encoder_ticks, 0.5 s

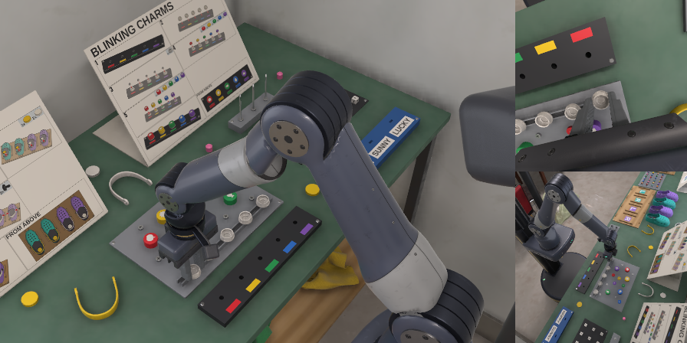R joints -8 44 90 0 47 8, 506 63 849, -2 0 -100, 1 100 0, 26. Torso joints 490. Base. Camera -52 570 1874, 43 -55 -71, -79 -62 0
1958,2549,3069,2050,2587,2141,26,490,0,0,2048

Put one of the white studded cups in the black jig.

1941,2476,3229,2051,2500,2157,20,490,0,0,2048
